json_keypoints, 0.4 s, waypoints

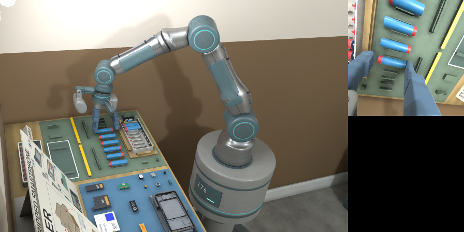R 458 -377 26, 11 -4 -99, 92 -37 12, 71. Base. Camera 1198 658 958, -63 -55 -55, -71 69 13
{"arm": {"points": [444.8, -372.2, 145.4, 415.9, -360.2, 20.9, 500.1, -393.8, 31.6]}, "base": [0.0, 0.0, 0.000]}

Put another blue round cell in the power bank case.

{"arm": {"points": [444.6, -372.1, 141.4, 415.9, -360.3, 16.8, 500.1, -393.8, 27.7]}, "base": [0.4, 0.1, 0.001]}
